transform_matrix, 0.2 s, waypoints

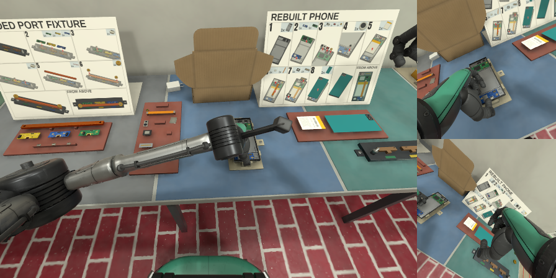R 434 -358 291, -1 0 -100, 98 17 -1, 24, tips 17 20 106, 16 73 108, 6 44 74, -10 40 66, -21 39 59. L 426 -103 49, -7 -34 -94, -100 -4 9, 17, tips 17 -25 106, 17 -70 108, 6 -43 74, -10 -41 66, -22 -39 59. Base. Head 0 45. Camera 140 0 493, 60 0 -80, 0 -100 0
right matrix: -0.173 0.985 -0.009 0.434 0.985 0.173 0.003 -0.358 0.005 -0.008 -1.000 0.291; gripper: 0.024; thumb: 0.017 0.020 0.106; index: 0.016 0.073 0.108; middle: 0.006 0.044 0.074; ring: -0.010 0.040 0.066; little: -0.021 0.039 0.059
left matrix: 0.066 -0.995 -0.073 0.426 -0.941 -0.037 -0.338 -0.103 0.333 0.091 -0.938 0.049; gripper: 0.017; thumb: 0.017 -0.025 0.106; index: 0.017 -0.070 0.108; middle: 0.006 -0.043 0.074; ring: -0.010 -0.041 0.066; little: -0.022 -0.039 0.059
base: 0.000 0.000 0.000
head: 0.000 0.785

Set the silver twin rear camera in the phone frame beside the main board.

right matrix: -0.173 0.985 -0.009 0.434 0.985 0.173 0.003 -0.358 0.004 -0.008 -1.000 0.291; index: 0.016 0.074 0.108
left matrix: 0.066 -0.995 -0.074 0.426 -0.941 -0.037 -0.337 -0.101 0.332 0.092 -0.939 0.051; thumb: 0.016 -0.024 0.106; middle: 0.006 -0.044 0.074; ring: -0.010 -0.040 0.066; little: -0.021 -0.039 0.060
head: 0.001 0.783
